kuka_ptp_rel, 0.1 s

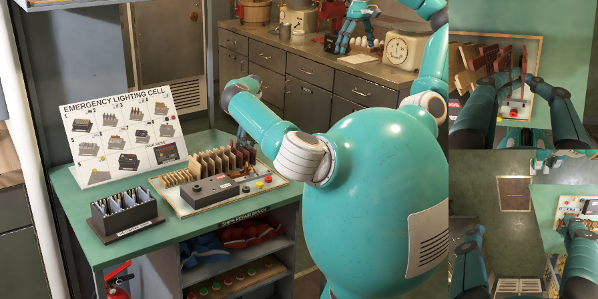R joints 155 79 -104 92 135 -115 -44, 329 -271 457, 0 0 -100, 0 100 0, 126, tips 0 -75 146, 12 74 147, -12 74 147. L joints 108 21 -96 54 -70 80 -42, 552 0 77, -1 5 -100, -7 -100 -5, 0, tips 0 9 145, 12 -8 147, -12 -8 147. Torso joints 482. Base. Camera -717 938 843, 75 -49 -45, -55 -83 -1

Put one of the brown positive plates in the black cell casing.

L: PTP_REL {A1 0.14, A2 0.08, A3 0.06, A4 0.04, A5 0.06, A6 0.15, A7 -0.01}
L: GRIP(0.0)
L: SET_thumb({thumb_x 0.0, thumb_y -1.3, thumb_z -0.8})
L: SET_index({index_x 0.0, index_y 1.3, index_z 0.0})
L: SET_middle({middle_x 0.0, middle_y 1.3, middle_z -0.4})
